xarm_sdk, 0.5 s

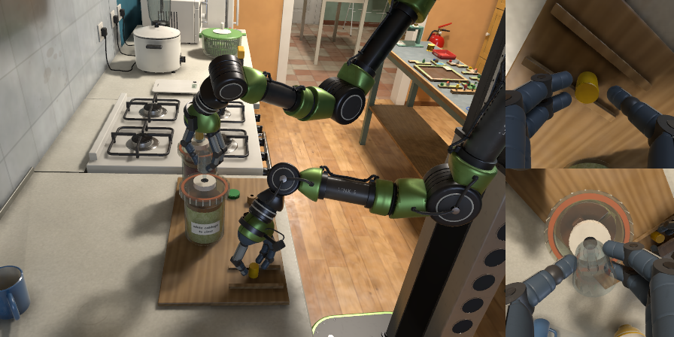R 641 -48 239, -4 3 -100, -82 57 5, 24, tips 0 -20 144, 12 21 146, -12 21 146. L 528 118 46, 0 0 -100, 87 49 0, 34, tips 0 26 145, 12 -25 146, -12 -25 146. Base. Camera 669 843 774, -14 -84 -53, -99 13 6
right.set_servo_cartesian([640.6, -47.8, 239.3, 177.4, 0.2, -124.9])
right.set_gripper_position(164)
right.move_thumb(0.0, -20.2, 143.6)
right.move_index(11.5, 21.1, 146.0)
right.move_middle(-11.5, 21.4, 146.3)
left.set_servo_cartesian([528.3, 118.3, 45.9, 180.0, -0.3, 119.3])
left.set_gripper_position(232)
left.move_thumb(0.0, 26.1, 145.2)
left.move_index(11.5, -25.3, 146.3)
left.move_middle(-11.5, -25.4, 146.3)
base.move(0.0, 0.0, 0.0)

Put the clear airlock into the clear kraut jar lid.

right.set_servo_cartesian([640.4, -47.4, 204.7, 177.1, 0.1, -124.9])
right.set_gripper_position(65)
right.move_thumb(0.0, 8.8, 129.6)
right.move_index(11.5, -6.7, 133.1)
right.move_middle(-11.5, -7.6, 133.3)
left.set_servo_cartesian([528.4, 118.3, 45.9, 179.9, -0.3, 119.3])
left.set_gripper_position(235)
left.move_thumb(0.0, 26.2, 145.7)
left.move_index(11.5, -25.7, 146.4)
left.move_middle(-11.5, -25.8, 146.2)
base.move(-0.1, 0.0, 0.0)
